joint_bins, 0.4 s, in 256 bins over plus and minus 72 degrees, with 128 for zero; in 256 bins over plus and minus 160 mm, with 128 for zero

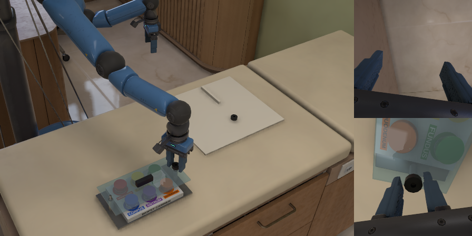R joints 62 58 36 0 -93 -102, 386 -786 861, 0 0 -100, -64 76 0, 35. L joints -18 22 93 0 -115 18, 529 67 816, 0 0 -100, 0 100 0, 94. Torso joints 598. Base. Camera 30 -1774 1925, 26 73 -63, 95 -30 4

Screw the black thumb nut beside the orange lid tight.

128 128 128 128 128 113 51 128 128 128 128 128 128 255 128 128 128 128
